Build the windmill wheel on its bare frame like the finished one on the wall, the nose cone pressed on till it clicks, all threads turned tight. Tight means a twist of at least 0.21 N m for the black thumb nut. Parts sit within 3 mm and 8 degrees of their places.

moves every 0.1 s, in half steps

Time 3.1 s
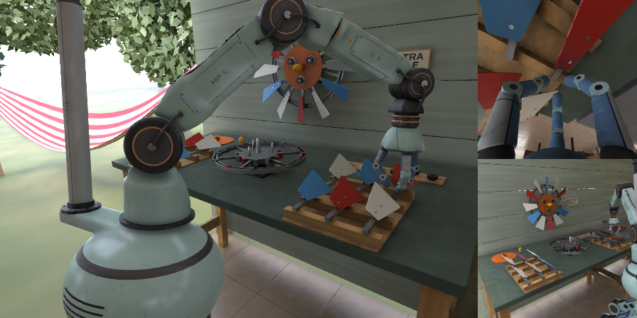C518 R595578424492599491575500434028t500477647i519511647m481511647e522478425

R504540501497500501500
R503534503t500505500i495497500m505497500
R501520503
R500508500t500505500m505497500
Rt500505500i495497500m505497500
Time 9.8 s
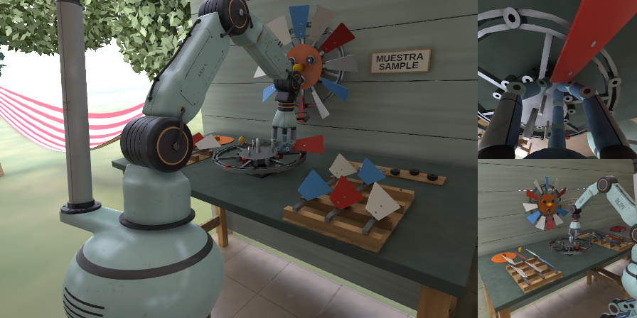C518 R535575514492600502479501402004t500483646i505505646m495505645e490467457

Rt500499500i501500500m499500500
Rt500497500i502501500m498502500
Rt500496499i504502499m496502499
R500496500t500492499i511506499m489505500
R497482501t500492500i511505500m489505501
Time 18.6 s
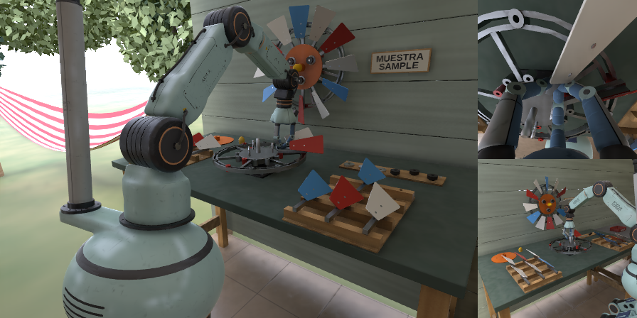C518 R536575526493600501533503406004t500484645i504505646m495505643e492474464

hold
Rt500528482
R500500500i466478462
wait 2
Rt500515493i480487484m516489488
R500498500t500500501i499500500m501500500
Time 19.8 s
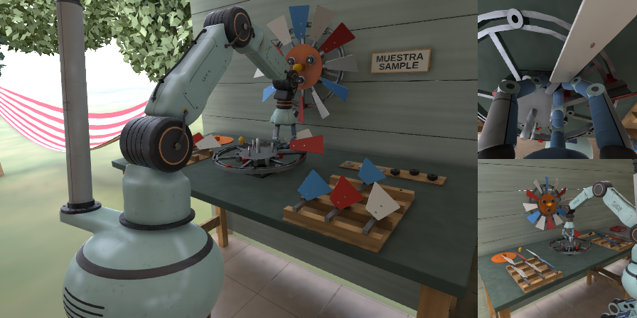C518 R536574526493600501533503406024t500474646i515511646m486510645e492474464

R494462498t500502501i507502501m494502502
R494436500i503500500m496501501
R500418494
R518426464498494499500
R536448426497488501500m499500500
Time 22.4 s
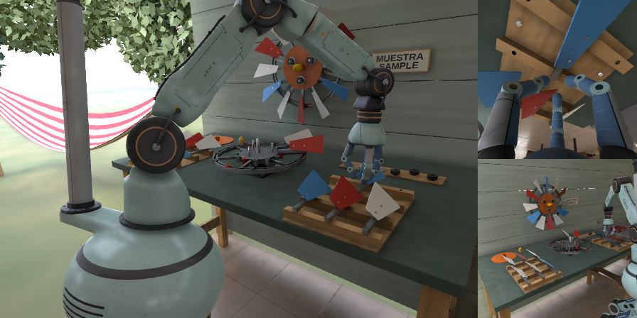C518 R579575439492599491575500433028t500477647i519511646m481511646e511468432

R500520500498500499500
R500542500496500499500
R501546503
R503536503t500505500i496498500m504498500
R501522503
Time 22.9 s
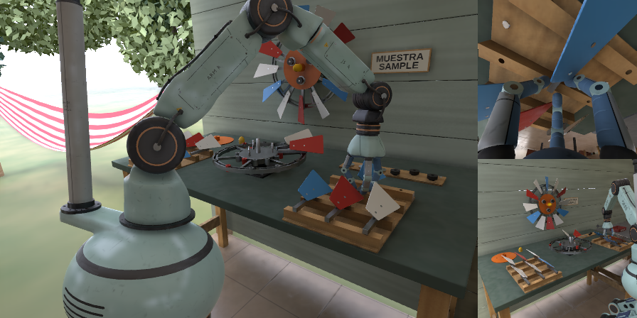C518 R579585439492599489575499433025t500480647i518510647m482510646e514472433

Rt500505500i496497500m504498500
R500504500t500505500i496497500m504498500
Rt500505500i496497500m504498500
Rt500500499i496497500m504498500
Rt500499500i495497500m504497500
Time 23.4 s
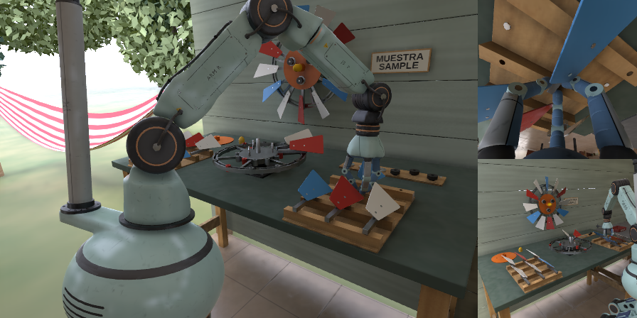C518 R579585440492599490575499433016t500482647i513508647m487508647e515472433

Ri499499500m504497500
Ri500499499m505497500
Rm505496499
Rm506496499
Rm506495499
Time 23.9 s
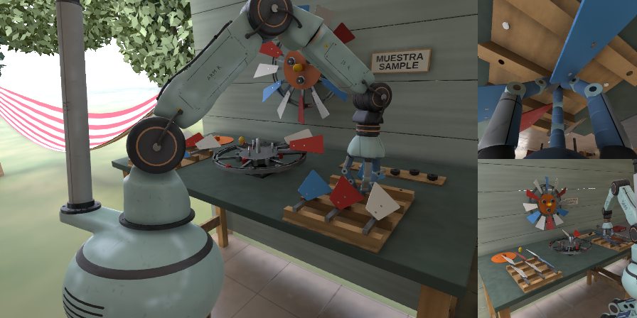C518 R579585439492599490575499433013t500481647i512507647m492506648e515472433

Rt500507497i492495496m509494494
Rt500520490i477487485m523486482
R500504500t500530481i467481472m532480468
R501490498t500532479i469481471m531479467
R501476498i469481470m532479466
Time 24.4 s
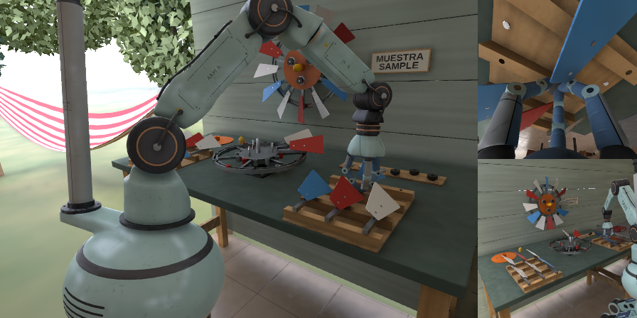C518 R579583439492599490575499433005t500484645i506505644m496505645e514472433

R500464500t500530480
R500456500t500530481
R500442500
R500430500
R500438500t500529481
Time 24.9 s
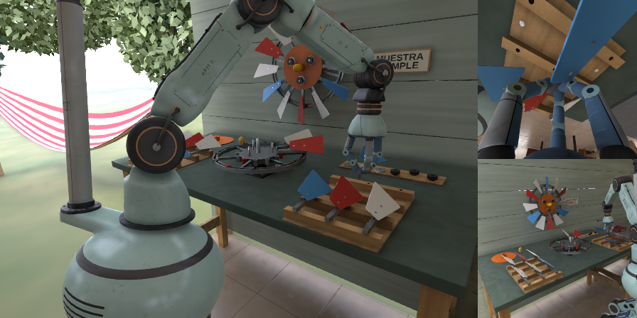C518 R579568439493599490575499433005t500484645i506506644m496506645e509466432

R500454500
R500474500
hold
hold
hold
hold
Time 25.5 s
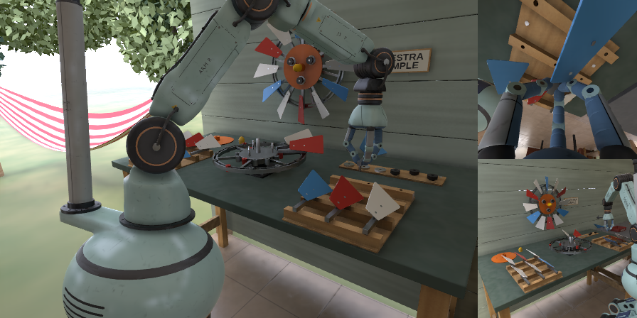C518 R579564439492599489575499433005t500484645i506506644m496506645e507464431

R499476502
R497452509
R482444538502500501500
R463452570502502501500
R452470595
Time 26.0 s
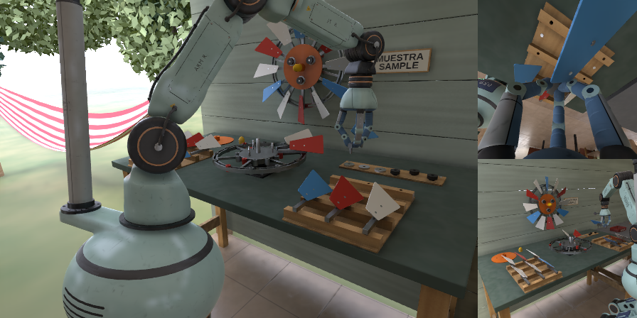C518 R574553450492599490574499433005t500484645i506506644m496506645e501461433

R442490609503500499500
R441500613
R440500614
R440500614502502501500
R441500613
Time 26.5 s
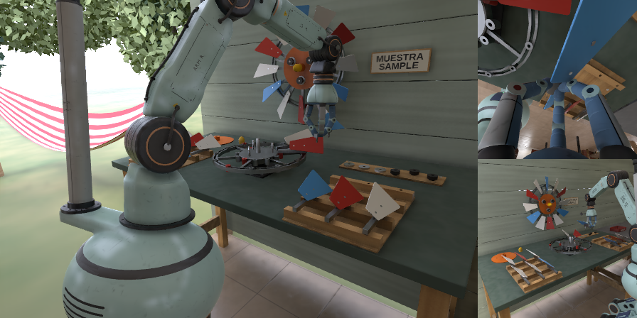C518 R558552481493599491574499432005t500484645i506506644m496506645e494460442

R440500614504500500500
R440500614504500500500
R441500613
R441500613
R443500613504500500500
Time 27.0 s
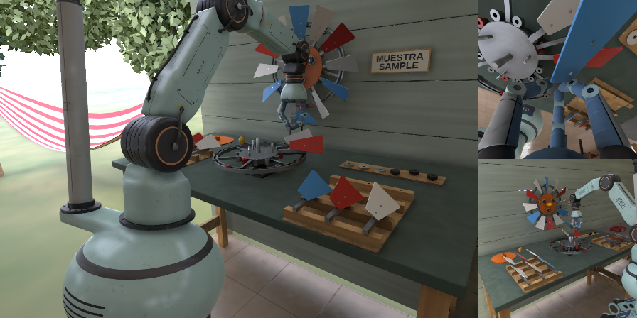C518 R543552509494600492574499432005t500484645i506506644m496506645e490465454

R441502613
R442508611
R448518600502502501500
R467546567
R488568527
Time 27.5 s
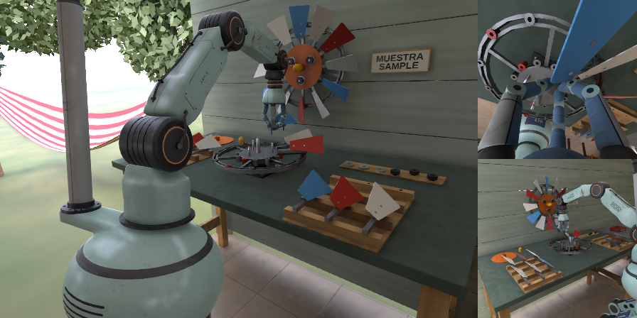C518 R529559536494600493573500432005t500484645i506506644m497506645e488475468

R498566506
R500550500
R501526498503500499500
hold
hold
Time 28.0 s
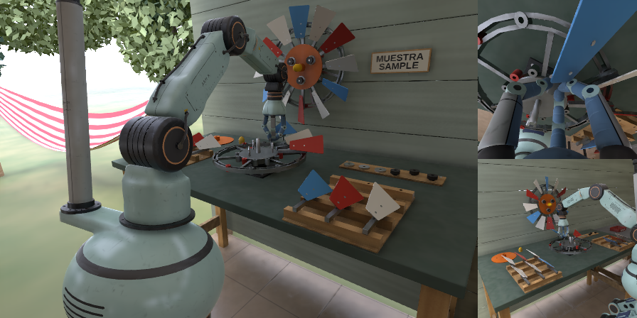C518 R529568536494600495573500432005t500484645i506506644m497506645e489478470

R500500500
hold
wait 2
R500508500
R499518502
R499520502
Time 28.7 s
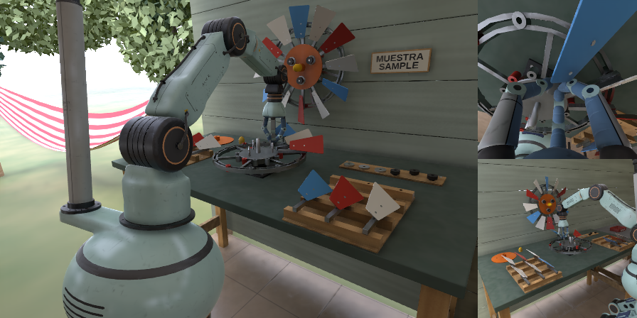C518 R529571537494600495573500432005t500484645i506506644m497506645e489479471

R498520499
R499520497
R500522500
R500514500
hold
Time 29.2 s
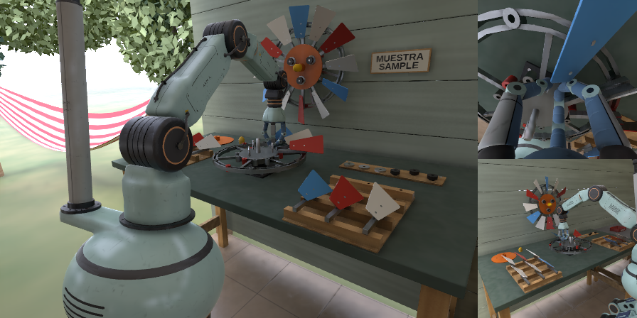C518 R529575536494600495573500432004t500484645i506506644m497506645e490480472

hold
Rt500516492i483489487m518487486
R500498500t500501500i499500500m501500500
Rt500498500i502501500m498501500
Rt500496500i503502500m497502500
Rt500493500i508503500m489505500
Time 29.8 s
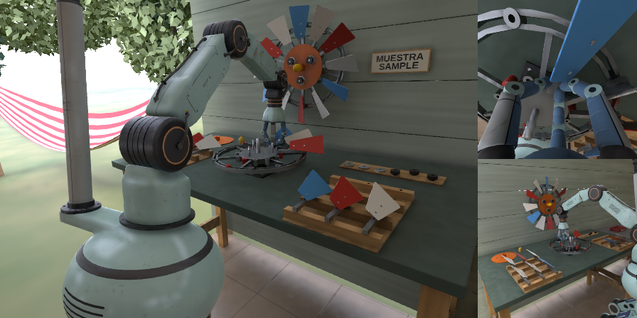C518 R529575536494600495573500432012t500480646i509508645m494508646e490480471

R500498500t500492500i509503501m488504500
R498484499t500496501i508503502m489503501
R497466497t500502501i505502502m493501501
R497440497t500503500i503501501
R492424499
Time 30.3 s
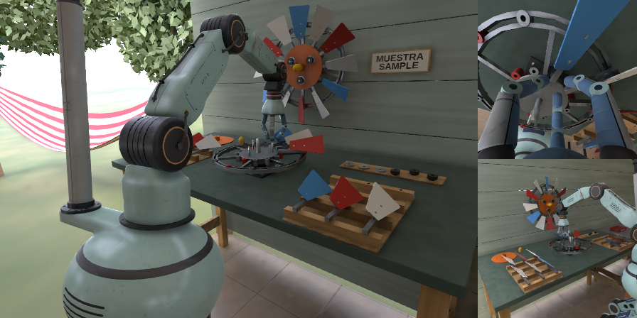C518 R528565536495600495573500432028t500477647i518511647m481511647e489477469

R465426508
R434442518497500501500
R404468528i501500500
R384490536497498501500
R378500536
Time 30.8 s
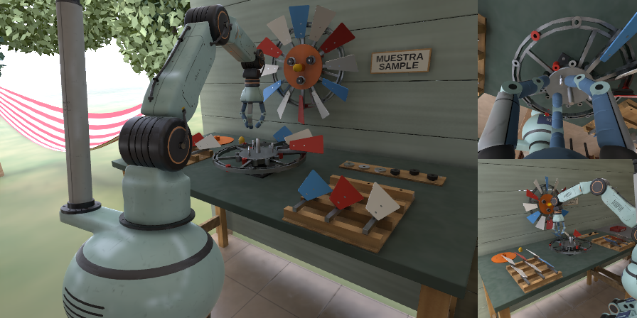C518 R505555543495600493574499432028t500477646i519511647m481511647e479471469

R378500536499500504500
R377500533499500504500
R376502535
R375502537499498502500
R373500536
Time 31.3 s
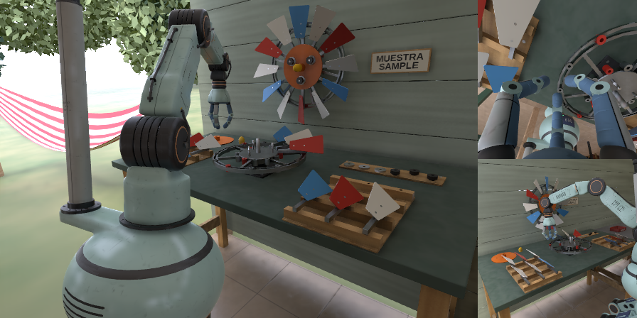C518 R471555552493599492574500433028t500477646i520511647m481511647e466471473

R375500537499500504500
R380504535
R393526530499500502500
R414548524499498502500
R449568515
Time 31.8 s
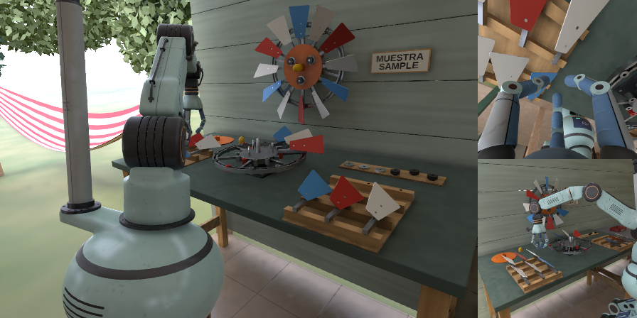C518 R443562560492599491575500434028t500477646i520511647m481511647e453479481

R483576506
R497568501
R500550500
R500526500
R500508500
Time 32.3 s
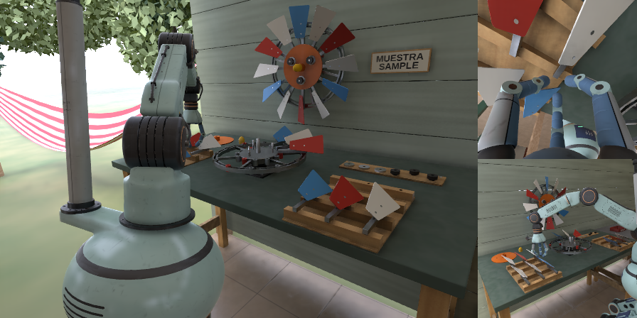C518 R442576561492599491575500434028t500477646i520511647m481511647e452484485

hold
hold
hold
R507522503498500499500
R512542507
R510544508
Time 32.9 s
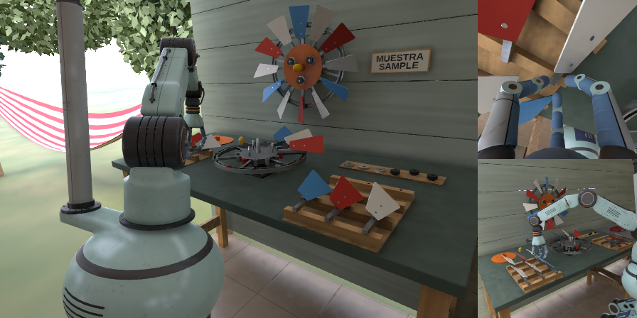C518 R444581562492599490575499434028t500477646i520511647m481511647e453487487

R507536505t500504500i496498500m504497500
R503522503
Rt500504500i496498500m505497500
Rt500504501i496498500m505498500
R501504498498502499500i496497500m505498500
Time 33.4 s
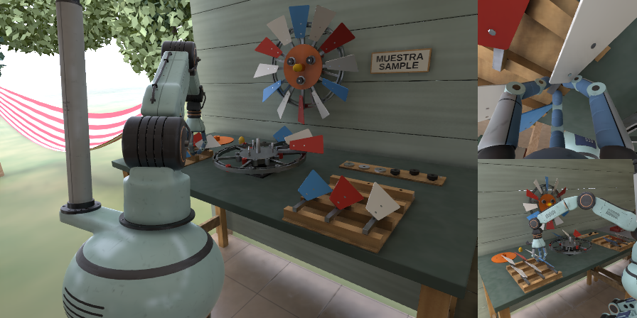C518 R444585563492599491575500433018t500482647i515509647m486508647e453490488

Rt500499500i496497500m505497500
Ri495497500m500499500
Ri495497499
Ri495497499m499500499
Rt500505498i493496496m508495496
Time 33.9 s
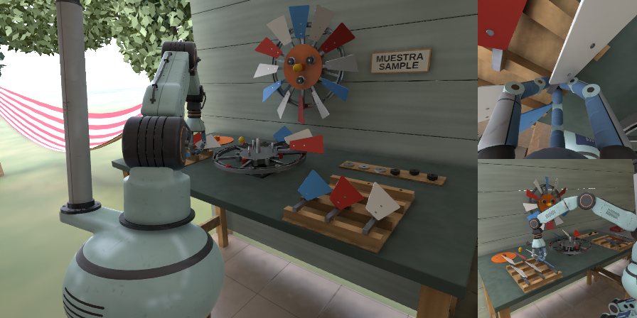C518 R444585562492599490574499433014t500480646i510506647m488507647e453490488

Rt500517492i480488486m523487485
Rt500528483i470481472m533481472
Rt500531480i470480470m531481471
Rt500529481i469481469m530481469
R501500498m530481470
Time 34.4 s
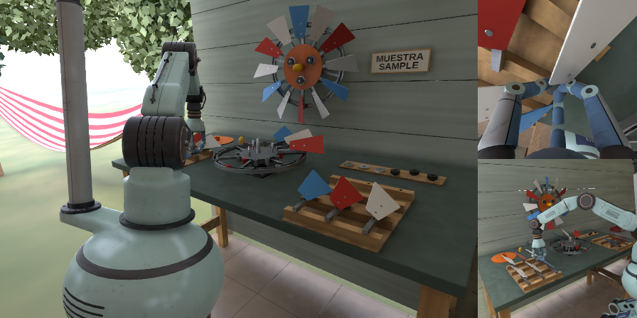C518 R444585562492599490574499433004t500483645i505505644m495505644e453490489

R500488500t500528482
R500472500
R500462500
R500458500
R500444500
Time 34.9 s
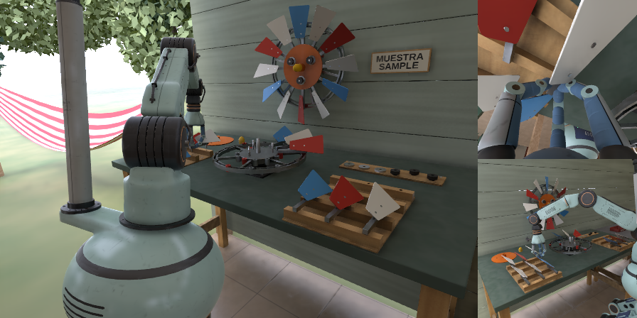C518 R444576562492599490574499433004t500483645i505505644m495505644e453487487

R500432500
R500438500
R500452500
R500474500
R500492500
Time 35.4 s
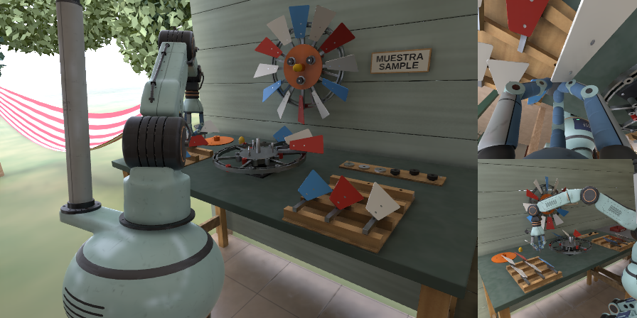C518 R444564562492599490574499433004t500483645i505505644m495505644e453483484

hold
hold
hold
R504472500503494499500
R516446497503488499500
R551444485504482500500
